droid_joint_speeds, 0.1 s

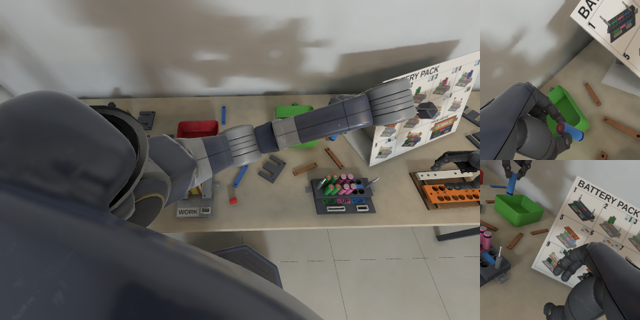R joints 37 68 -50 24 98 -85 -76, 614 -304 992, -8 33 -94, 55 80 23, 40, tips 15 19 125, 24 74 126, 6 74 125, -10 40 66, -21 39 60. L joints -9 53 -42 77 -2 -106 68, 563 5 1050, 0 0 -100, -89 -46 0, 4, tips 15 -34 124, 16 -61 125, 7 -44 63, -10 -42 56, -22 -41 51. Torso joints 683. Base. Head 34 60. Camera 90 35 1526, 41 27 -87, 55 -83 0

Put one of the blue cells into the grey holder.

[0.00, 0.00, 0.00, 0.01, 0.00, 0.00, 0.01, 0.59, 0.000, 0.000, 0.000, 0.000, 0.000, 0.000, 0.000, 0.000, 0.000, 0.000, 0.000, 0.000, 0.000, 0.000, 0.000, -0.66, 0.23, 0.06, -0.61, -0.03, 0.07, 0.40, 1.00, 0.000, 0.000, 0.000, 0.000, 0.000, 0.000, 0.000, 0.000, 0.000, 0.000, 0.000, 0.000, 0.000, 0.000, 0.000, 0.000, 0.000, 0.000, 0.00, 0.00, 0.00]
